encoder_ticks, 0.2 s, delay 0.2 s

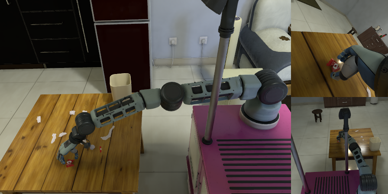R joints -93 88 63 23 -64 42 -4, 21 888 586, 2 5 -100, -44 90 4, 45, tips 13 10 104, 17 68 105, 3 68 105, -11 68 102, -24 70 91. Camera -687 468 1517, 78 5 -62, 2 -100 -4
995,3051,2763,2310,1319,2529,2007,45,13,10,104,17,68,105,3,68,105,-11,68,102,-24,70,91

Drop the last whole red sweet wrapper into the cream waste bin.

991,3068,2763,2297,1325,2517,1996,45,13,11,104,18,68,105,3,69,105,-11,67,102,-23,70,91
